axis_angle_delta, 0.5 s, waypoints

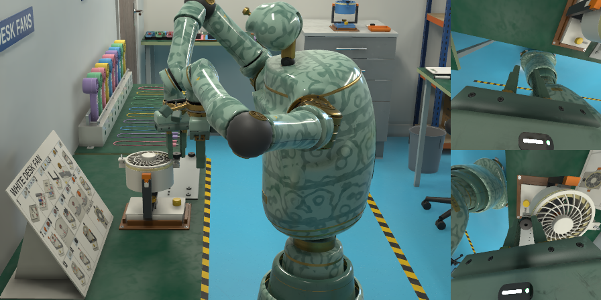R 406 -22 190, 0 0 -100, 99 14 0, 24. L 367 184 242, -1 -1 -100, -18 -98 1, 26. Base. Camera 577 1683 807, -17 -93 -33, -98 17 1

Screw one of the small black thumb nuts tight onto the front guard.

right position: 0.0 0.0 0.0; rotation: -0.06 -0.34 0.94 1.0; gripper: 3.9
left position: 0.0 0.0 0.0
base: 0.0 0.0 0.0
